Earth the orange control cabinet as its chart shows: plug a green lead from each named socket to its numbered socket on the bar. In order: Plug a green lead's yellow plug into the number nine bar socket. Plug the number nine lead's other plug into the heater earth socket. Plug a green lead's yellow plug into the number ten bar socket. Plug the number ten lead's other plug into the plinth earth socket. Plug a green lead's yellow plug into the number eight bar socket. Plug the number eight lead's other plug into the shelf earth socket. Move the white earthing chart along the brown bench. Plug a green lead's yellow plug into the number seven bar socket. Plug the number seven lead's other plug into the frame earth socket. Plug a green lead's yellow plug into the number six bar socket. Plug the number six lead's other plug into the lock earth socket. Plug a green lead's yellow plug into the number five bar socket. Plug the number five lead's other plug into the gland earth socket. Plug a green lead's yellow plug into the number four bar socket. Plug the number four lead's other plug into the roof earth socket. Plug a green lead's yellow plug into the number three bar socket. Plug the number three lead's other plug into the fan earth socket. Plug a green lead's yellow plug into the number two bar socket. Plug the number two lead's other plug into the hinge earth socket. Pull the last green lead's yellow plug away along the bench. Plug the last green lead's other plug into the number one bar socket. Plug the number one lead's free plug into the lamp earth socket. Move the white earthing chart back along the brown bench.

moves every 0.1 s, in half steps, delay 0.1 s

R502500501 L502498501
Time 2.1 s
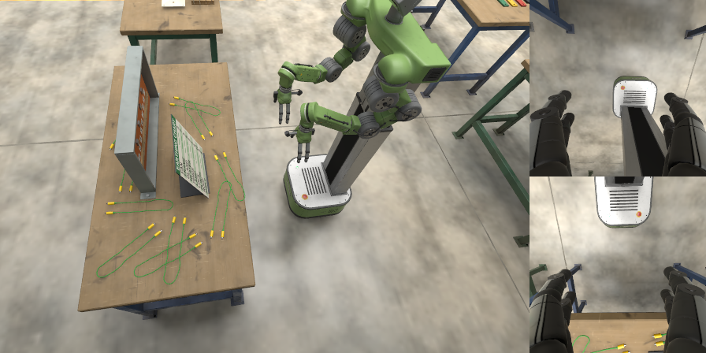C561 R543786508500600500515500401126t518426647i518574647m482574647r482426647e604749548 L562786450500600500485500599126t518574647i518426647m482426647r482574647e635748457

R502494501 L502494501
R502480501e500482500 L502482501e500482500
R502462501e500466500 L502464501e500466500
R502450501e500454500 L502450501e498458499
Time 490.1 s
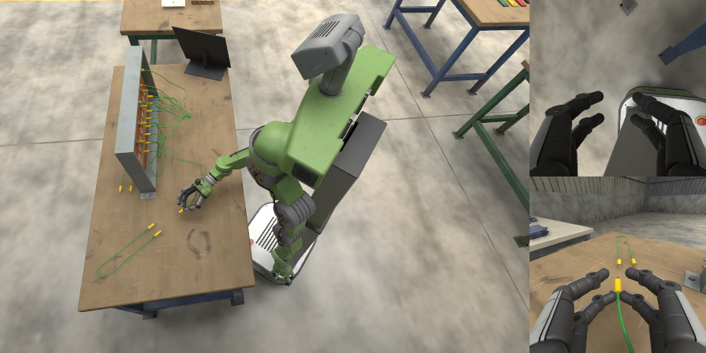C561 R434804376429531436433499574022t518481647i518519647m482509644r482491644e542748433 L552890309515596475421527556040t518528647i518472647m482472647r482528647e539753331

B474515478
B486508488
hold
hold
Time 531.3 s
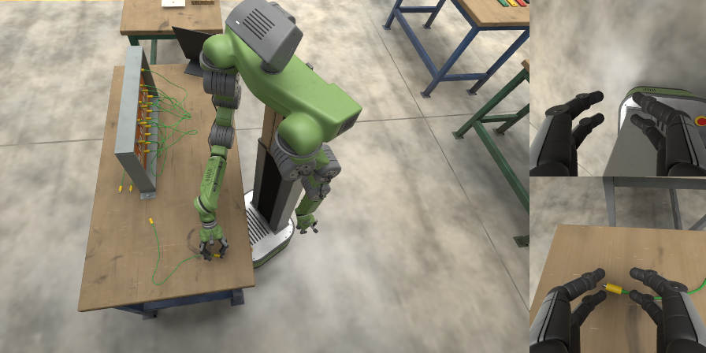C561 R468811327515576437403500477034t518475647i518525647m482525646r482475647e473754441 L589890387529596507423527443040t518528647i518472647m482472647r482528647e568753381

R495496516451500489500
R494498515453502490500
R495500514457502491500
R496500512462500491500
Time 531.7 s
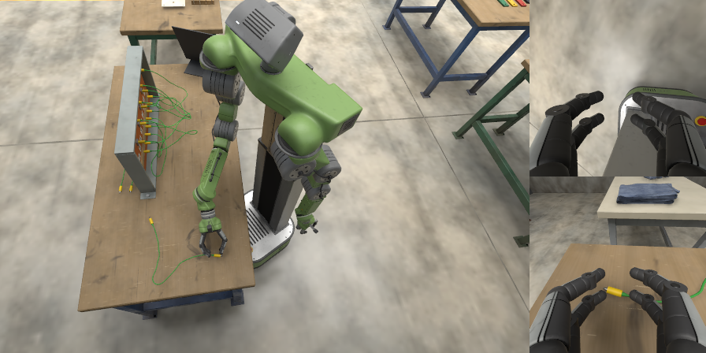C561 R467810330519551416403500478034t518475647i518525647m482525646r482475647e475759454 L589890387529596507423527443040t518528647i518472647m482472647r482528647e568753381

R494500511466500492500
R494500508472500494500
R496500505481500496500
R498500503490500497500
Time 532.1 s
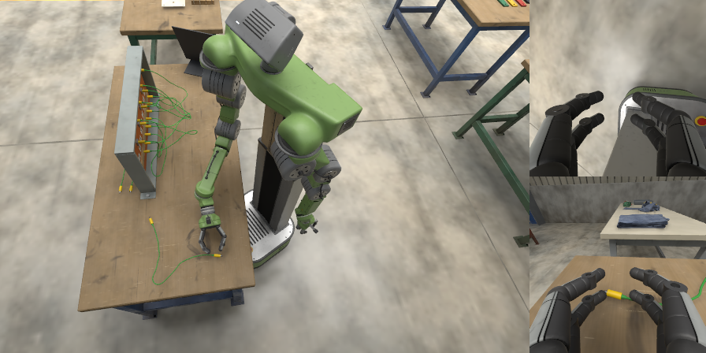C561 R466809331521533408403500478034t518475647i518525647m482525646r482475647e477763457 L589890387529596507423527443040t518528647i518472647m482472647r482528647e568753381

hold
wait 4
R498500499
hold
R498502499
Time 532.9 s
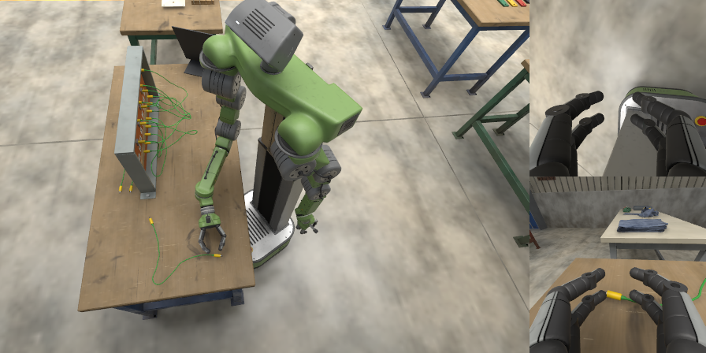C561 R466809331521531407403500478034t518475647i518525647m482525646r482475647e477763457 L589890387529596507423527443040t518528647i518472647m482472647r482528647e568753381

hold
hold
hold
B499501494
B496504484
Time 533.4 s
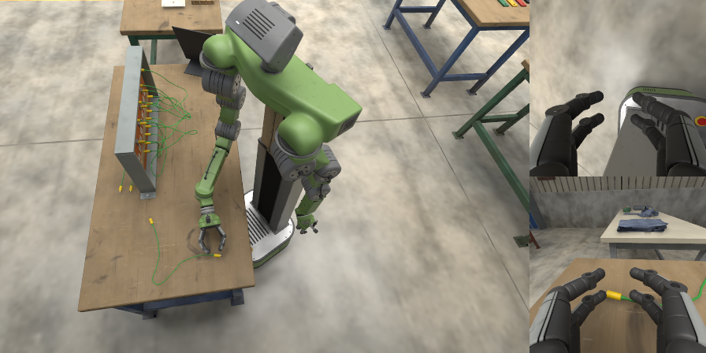C561 R466809331521531407402500478034t518475647i518525647m482525646r482475647e477763457 L589890386529596507423527443040t518528647i518472647m482472647r482528647e568753381

B493507471
B490510460
B487513450
B485515441
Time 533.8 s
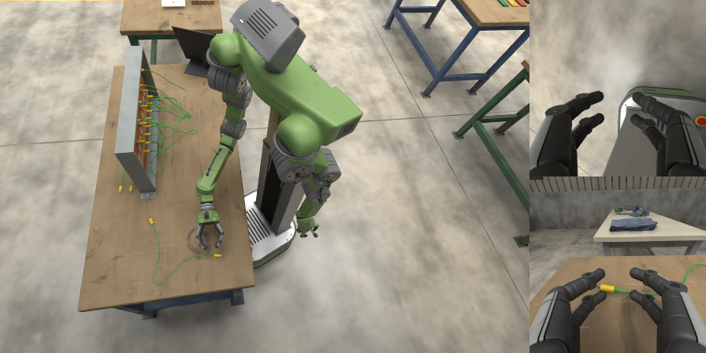C561 R462809337510531405401500489034t518475647i518525647m482525646r482475647e487763461 L591890378529596504417527452040t518528647i518472647m482472647r482528647e569753375

B484516434
B483518428
B482520423
B482520420
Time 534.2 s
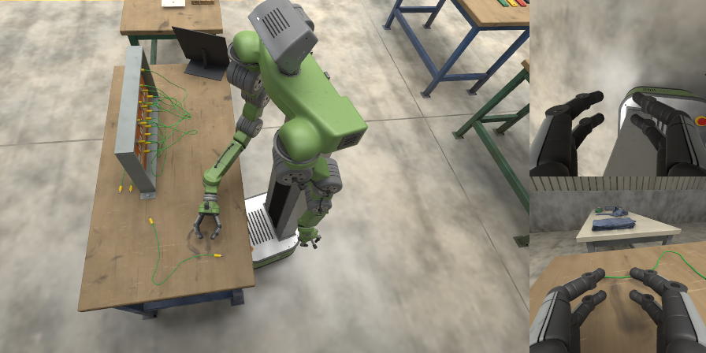C561 R456809349490531405401500510034t518475647i518525647m482525646r482475647e507763464 L591890362529596497408527470040t518528647i518472647m482472647r482528647e568753363

B482520421
B481520423
B482519426
B484517431
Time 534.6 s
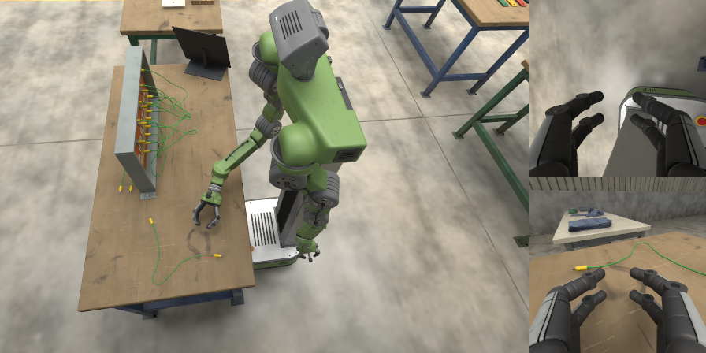C561 R453809362469531410405500532034t518475647i518525647m482525646r482475647e528763463 L587890344528596491404527492040t518528647i518472647m482472647r482528647e565753351

B485515438
B487513446
B489511456
B492508467
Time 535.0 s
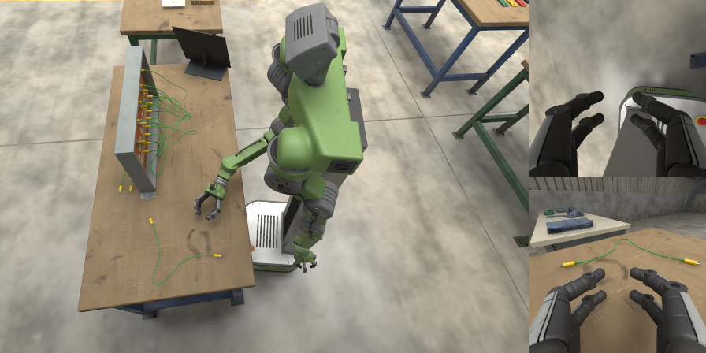C561 R452809372455531416412500548034t518475647i518525647m482525646r482475647e543763460 L581890333526596487404527508040t518528647i518472647m482472647r482528647e561753343

B495505479
B498502490
hold
hold
